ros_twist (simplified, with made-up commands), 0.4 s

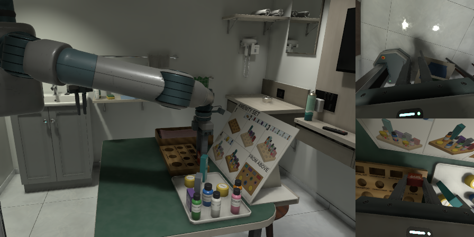R 671 -332 60, 0 0 -100, -38 -92 0, 45. L 380 376 132, 0 0 -100, 100 4 0, 22. Base. Camera -17 -1094 525, 57 77 -28, 81 -59 2

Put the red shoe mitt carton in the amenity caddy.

right_twist: {linear: {x: 0.000, y: -0.001, z: -0.005}, angular: {x: 0.00, y: 0.00, z: 0.00}}
right_gripper: {position: 0.041}
left_twist: {linear: {x: 0.000, y: 0.000, z: 0.000}, angular: {x: 0.00, y: 0.00, z: 0.00}}
left_gripper: {position: 0.022}
cmd_vel: {linear: {x: 0.000, y: 0.000}, angular: {z: 0.000}}
